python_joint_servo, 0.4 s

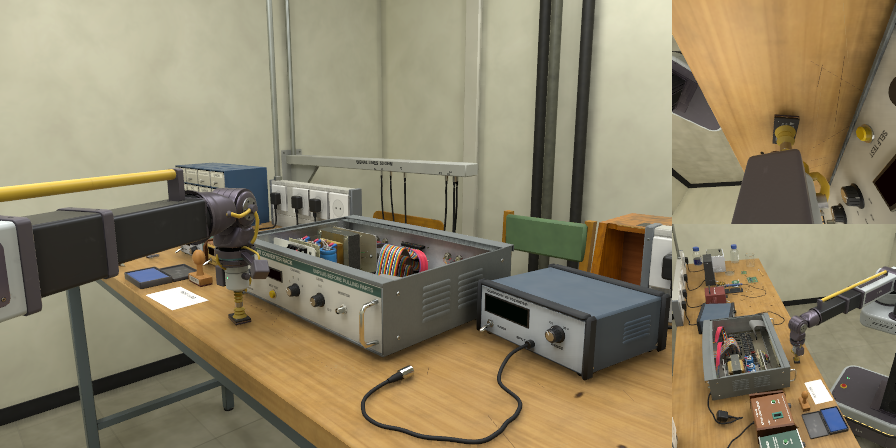R joints -71 89 84 157 0 -89 -74, 283 682 10, 0 0 -100, 57 82 0, 0. Torso joints 614. Camera 550 -144 337, -11 98 -19, 99 11 -3
arm.servo_j([-1.243, 1.555, 0.084, 0.157, -0.002, -1.555, -1.290])
arm.gripper.move(0.000)
torso.move(0.614)

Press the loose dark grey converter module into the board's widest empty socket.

arm.servo_j([-1.243, 1.581, 0.084, 0.157, -0.002, -1.581, -1.289])
